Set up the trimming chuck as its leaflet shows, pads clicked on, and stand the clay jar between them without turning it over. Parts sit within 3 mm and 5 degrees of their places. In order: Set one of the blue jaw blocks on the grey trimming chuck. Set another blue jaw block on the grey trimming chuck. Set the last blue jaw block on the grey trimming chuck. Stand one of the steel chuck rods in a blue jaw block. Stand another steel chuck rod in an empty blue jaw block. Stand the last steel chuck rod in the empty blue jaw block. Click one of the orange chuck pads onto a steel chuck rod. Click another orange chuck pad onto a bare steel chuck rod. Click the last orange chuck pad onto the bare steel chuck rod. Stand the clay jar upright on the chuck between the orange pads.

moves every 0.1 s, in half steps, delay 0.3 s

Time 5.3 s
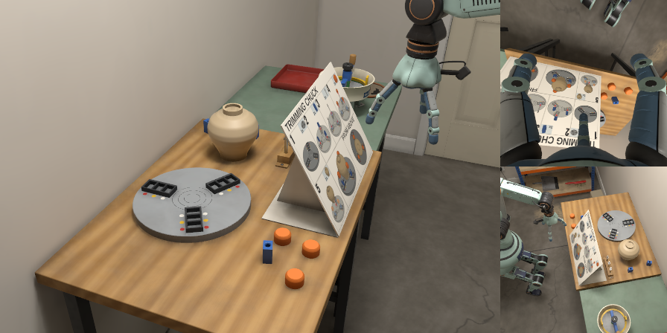C532 R588629495500600500438500422142t500418647i571541647m429541647e651550439

hold
R500494500
R500480500e501482499
R500462500e501464499
R500454500e501456499
R500454500e500460500
R500462500e500462500
R500474500e499466501
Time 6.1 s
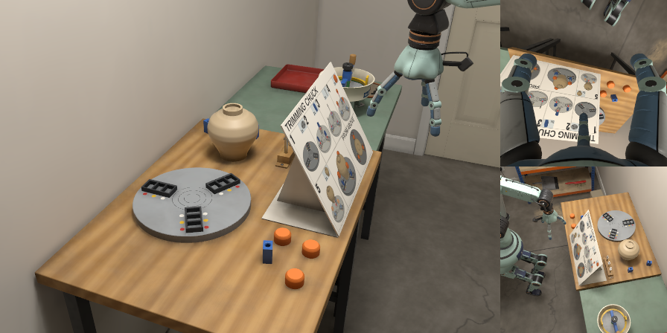C532 R588623495500600500438500422142t500418647i571541647m429541647e652546438

hold
R500500500
hold
hold
hold
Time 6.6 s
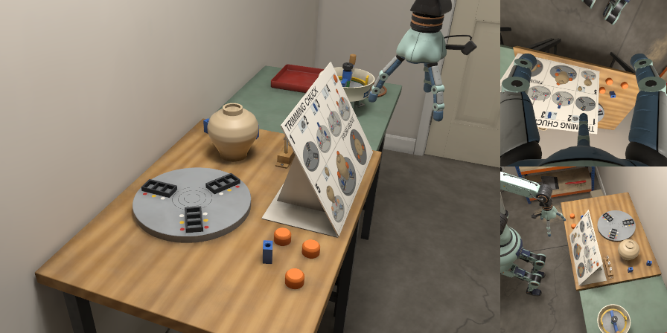C532 R588616495500600500438500422142t500418647i571541647m429541647e652537439

B502500501
B508498504
B518496509
B530495515
B540494520
B550492524
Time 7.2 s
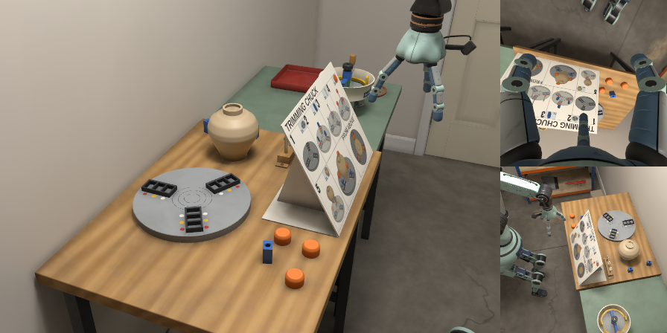C532 R587616495500600501438500422142t500418647i571541647m429541647e651538440

B556490527
B562490530
B565490532
B566490533
B565490532
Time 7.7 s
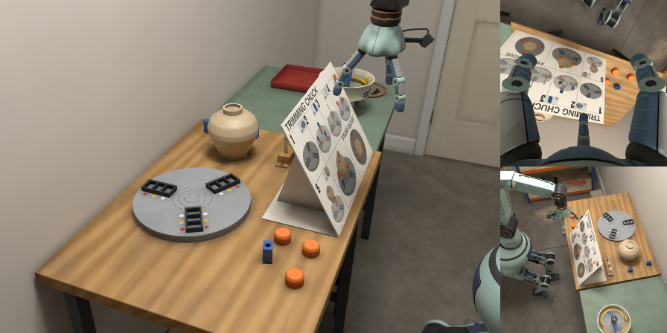C532 R567616507500600501444500417142t500418647i571541647m429541647e635538456

B561490530
B557490529
B552491526
B543493521
B533495516
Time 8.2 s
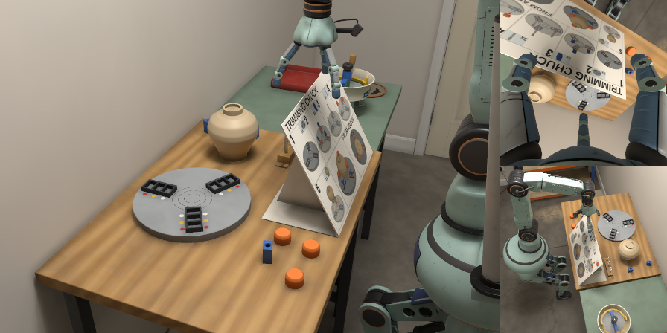C532 R534616522500600500454500411142t500418647i571541647m429541647e608538479

R504498496 B523496512
B512498506
hold
hold
hold
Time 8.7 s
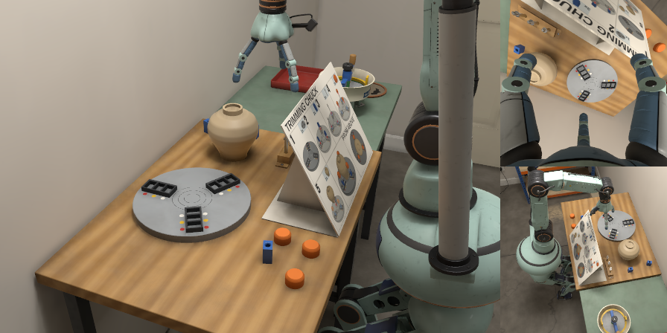C532 R513616529500600500461500408142t500418647i571541647m429541647e590538492

hold
hold
hold
hold
R497510517500502500500t500505500i495497500m505497500
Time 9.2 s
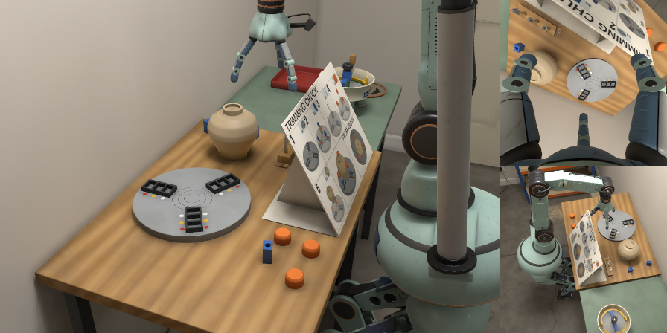C532 R513616529500600500462500408142t500418647i571541647m429541647e590538492

R496522538498504501500t500512500i490494500m510494500
R492534562498506501500i490494500m510494500
R491542579498508501500t500510499i491495499m509495499
R489548587499510503500t500506500i491495500m509495500
R490550589499510503500t500506500i490495500m510495500
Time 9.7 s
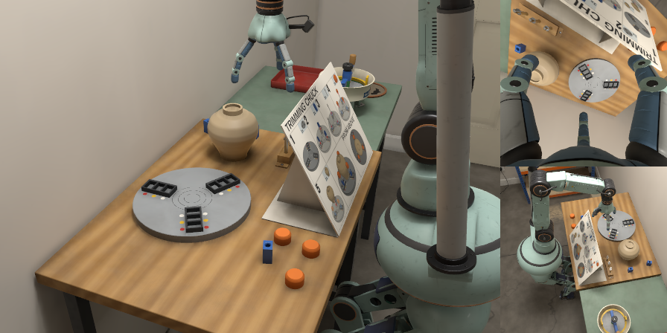C532 R512618532500600500460500408136t500423647i566538647m434538647e587538493

R490550589501510502500t500505500i490494500m510494500
R490552589501510502500t500506500i490494500m510494500
R490552589498510501500t500507500i490494500m510494500
R490552589498510501500t500508500i490494500m510494500
R489554587499510503500t500509500i490494500m510494500
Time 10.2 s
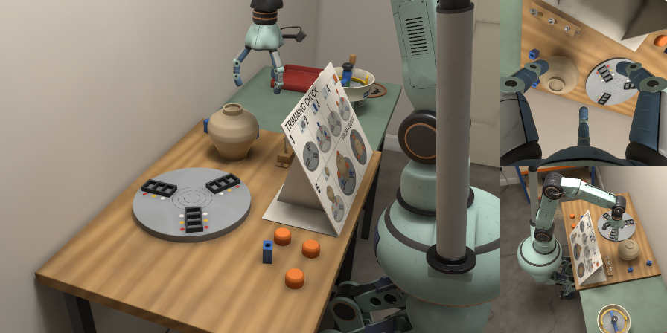C532 R510631555498600498453497412106t500436647i551530647m449530647e573542503

R488556586499510503500t500509500i490494500m510494500
R489560583499510503500t500509500i489494500m511494500
R490566580499512503500t500509500i489494500m511494500
R491572573500512500500t500512500i494497500m506497500
R492578566500510500500t500512500i495497500m505497500
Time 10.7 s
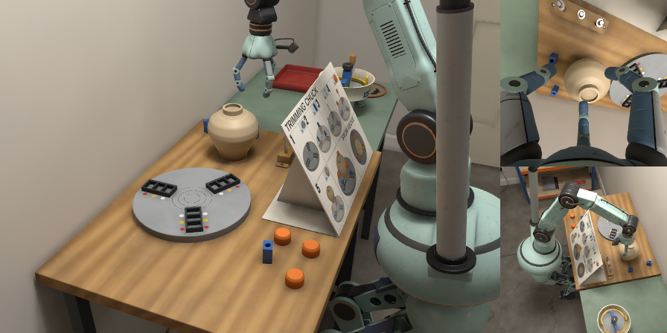C532 R507645579497600495445494417076t500448647i537521647m463521647e561552521

R495582554499508503500t500512500i497498500m503498500
R496584542499508503500t500504499i494496498m506496498
R497570526t500517494i477487489m523487489
R498552510500506500500t500505499i494497498m506497498
R501528502t500518494i482489491m518489491
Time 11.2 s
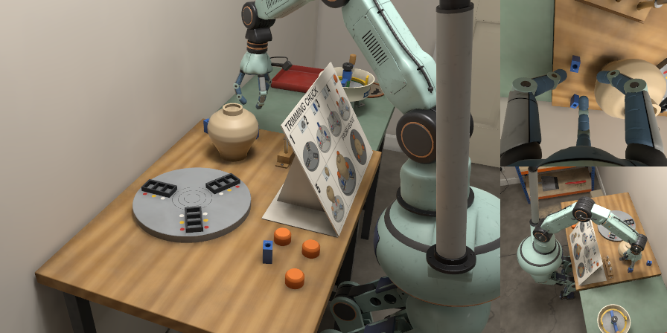C532 R505665598496600493437492423049t500464647i527515647m473515647e553566538

R500508500t500496503i512507505m488507505
hold
hold
R499518498
R496534497501500502500
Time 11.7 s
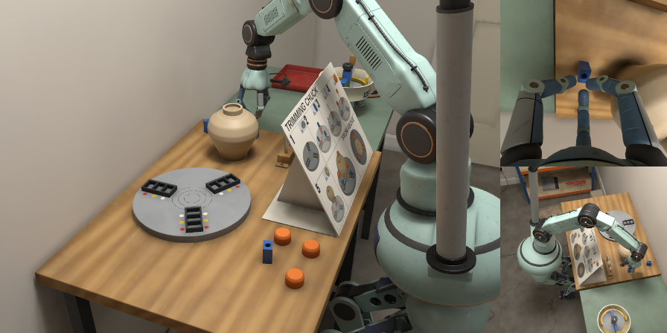C532 R504677602495600493434491425013t500480643i510506640m490506640e550573543

R496540497
R496536497
R498528496
R499520498t500506500i496498500m504498500
R500510500t500512500i491495500m509495500
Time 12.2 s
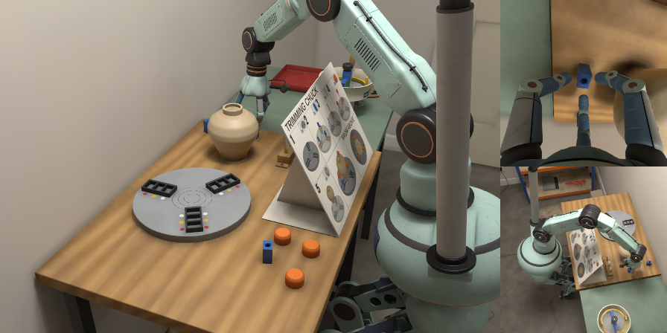C532 R504683601494600493434491425041t500471646i524514646m476514646e549575545

R500504500t500512500i491494500m509495500
Rt500511500i490494500m510494500
Rt500500499i501500500m504498500
Rt500505497i495497497m505497497
Rt500510495i488493493m510494494
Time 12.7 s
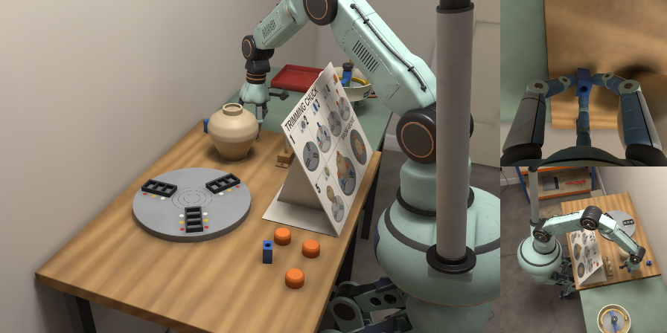C532 R503687601494600493434491425026t500481647i519511646m482511646e548577546

hold
Ri490493495
R500500500m507494496
Ri491492495
hold
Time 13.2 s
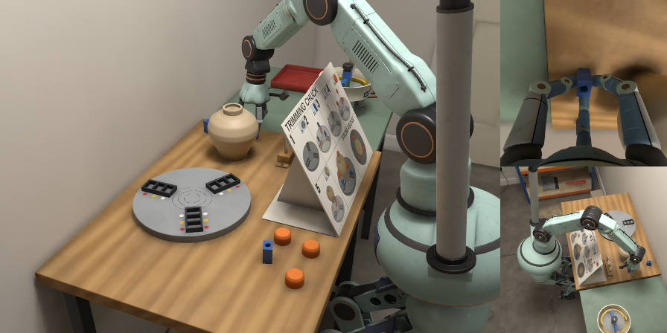C532 R503687601494600493434491425021t500482646i516511646m485510646e548577546

hold
R500480500
R499456498500504500500
R502428495500508500500
R504410489500508500500
R504400480500510500500
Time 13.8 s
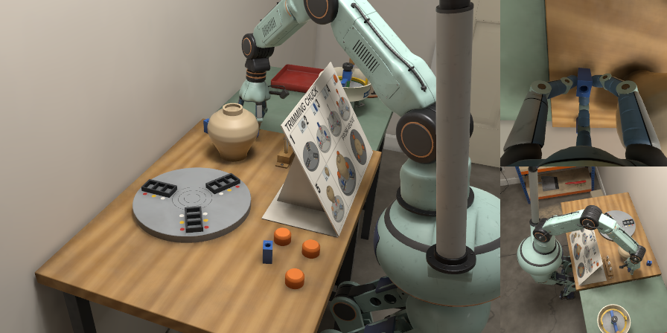C532 R503684601494600493434491426020t500482647i516510646m485509646e548576545

R508402470499512498500t500510495i491491494m507493495
R512412452499514498500t500511495i489490494m509492495
R516428432500514500500t500513494i488489493m510491494
R521454414500514500500i487489493m511491494
R522478403499516498500
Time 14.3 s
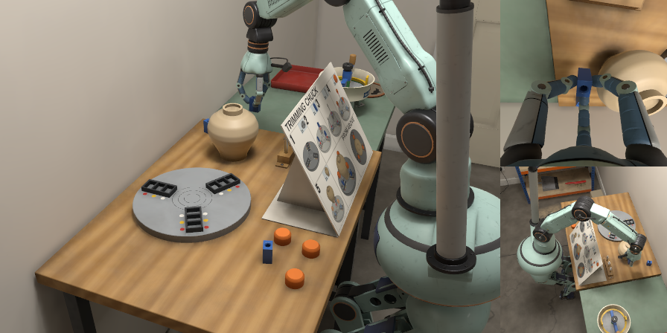C532 R505660595494600494427492433020t500482647i516510646m485509645e554564536

R516496399497516499500t500513493
R508504396497516499500
R496506395497518499500
R480506399500516500500
R465508404500516500500
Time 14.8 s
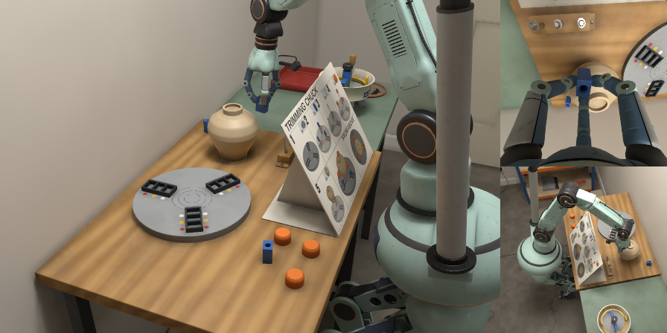C532 R509652570493600496418492444020t500482646i516509646m486509645e563549518

R451508408498516501500
R440508416498516501500
R433514421498516501500
R431528425498514501500i488488492m509491494
R438546435498512501500
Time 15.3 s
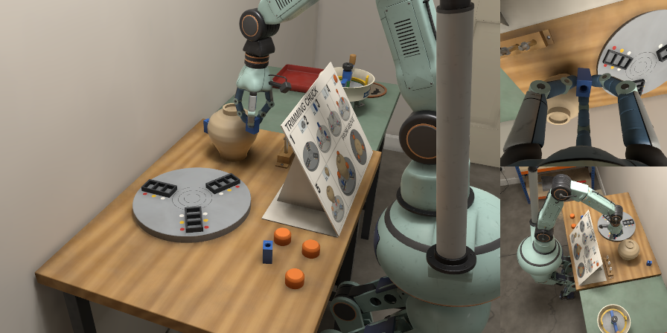C532 R501654544492600497410492458020t500482646i516509646m486509645e567545506

R451566448498512501500
R465580464498512501500
R482572480498510501500
R494554492499508503500
R499528498501506502500
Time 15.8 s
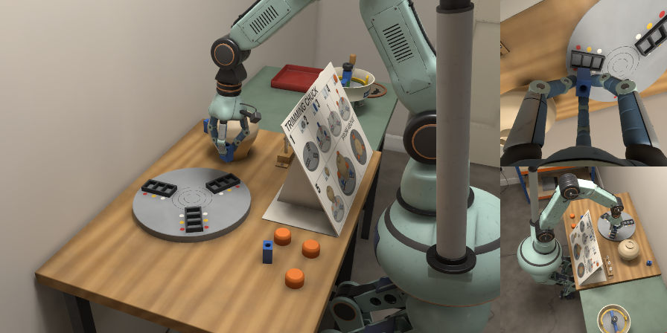C532 R485666527492600498405492469020t500482646i516509646m486508645e555550505

R500508500500502500500
hold
Rm508492495
hold
R498508501501502493500
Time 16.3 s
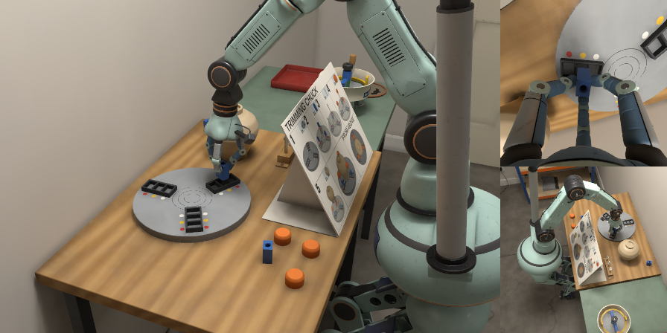C532 R483676525492600498404491475020t500482646i516509646m486508645e548554507

R496518502500506487500
R496522502502504490500
R500522500
R500520500500500500500
R500518500
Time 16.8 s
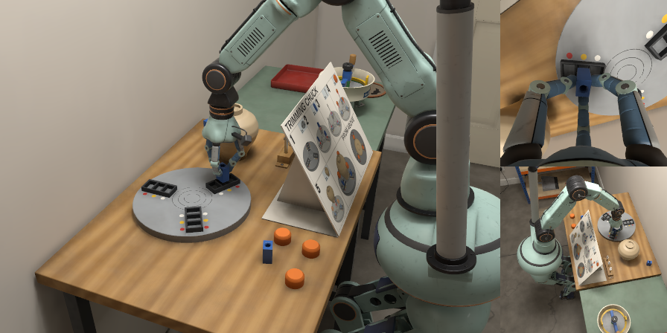C532 R483678525497600498403497477020t500482646i516509646m486508645e545556507

R501512502
Rt501514493m507492495
hold
R500502500
Rt501511495i491491494m505494497
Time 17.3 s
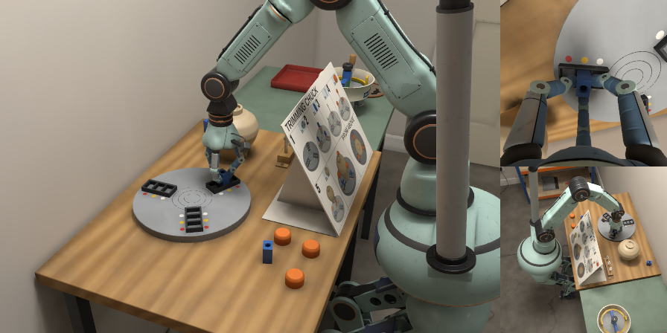C532 R483682525498600498403498477020t500482646i516509646m486508645e542559508

Rt500504498i497497498m502498499
R500500500t500499500i501500500m499500500
R500498500t500497500i503501500m497501500
Rt500495500i504502500m496502500
Rt500491500i508505500m491505501
hold
Ri504503501m494504501
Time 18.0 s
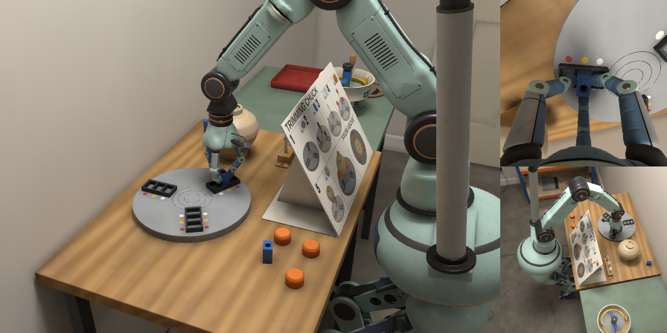C532 R483682525498600498403498477023t500480646i518510646m484509645e542559508

hold
R500496500
R500476500
R497452504500502500500
R489426514500508500500
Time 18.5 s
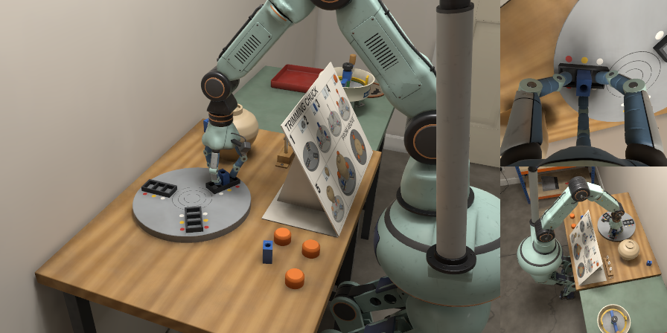C532 R483682525498600498403498477041t500471646i525514646m476514646e543559508

R479412530500512500500
R462426554499514498500
R444450573499516498500
R434480585501520497500
R433498592502520499500
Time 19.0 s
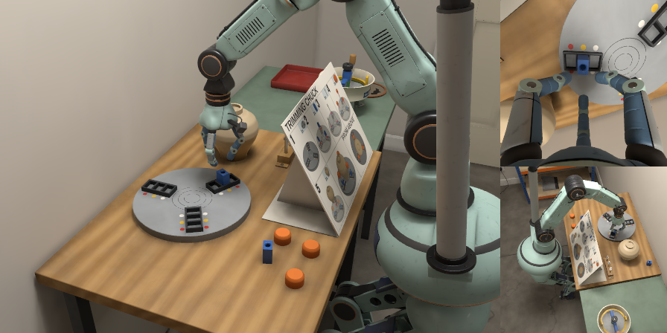C532 R481667529498600498402497482042t500471646i525514647m475514646e548554507

R442510597500520500500
R451514601500522500500
R466516605502524499500
R479514610503522501500
R495512611503522501500
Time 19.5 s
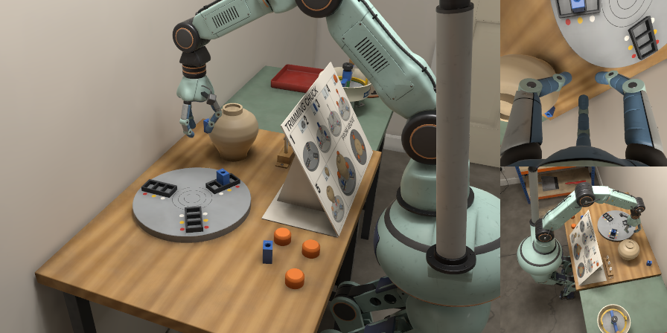C532 R465661552499600498400499499042t500471646i525514647m475514646e537566517

R510512613502522499500
R521514609502520499500
R529518608503520501500
R530528601503518501500
R530538594502518499500
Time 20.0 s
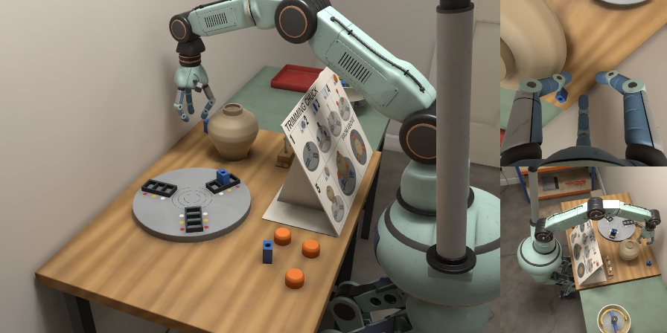C532 R461665581500600499402500521042t500471646i525514647m475514646e530585533

R520544566500516500500
R511544537500512500500
R502526514
R500510504502502499500
hold
